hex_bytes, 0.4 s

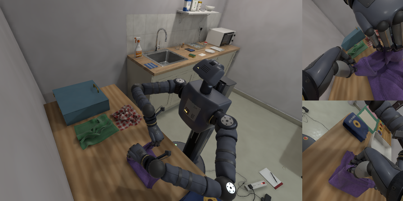R 91 733 526, -9 99 10, 64 13 -76, 0, tips 15 38 124, 21 54 126, 1 52 125, -13 47 122, -27 49 109. L -25 734 441, -27 91 32, 58 42 -69, 1, tips 15 -37 125, 22 -54 127, 1 -52 126, -13 -47 122, -27 -49 110. Base. Camera 1690, 5 62 78, 100 -9 0

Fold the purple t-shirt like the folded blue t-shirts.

7E79628A582A7FB800FF38008008008008008008008008008008008008008008007F597B8308367F8804FFF800800800800800800800800800800800800800800800800800800
